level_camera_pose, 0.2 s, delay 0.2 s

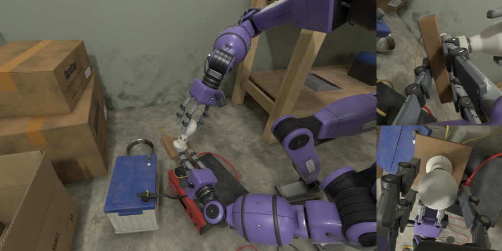R 21 441 558, -37 91 -17, 83 41 37, 66. L 0 550 492, -41 0 91, 37 -91 17, 20. Camera 806, 2 63 78, 100 -3 0
R505610389463591483583541537066 L500637373459500591537409517020

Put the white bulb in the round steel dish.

R505610390462591483583541537039 L500637373459500591538409516000
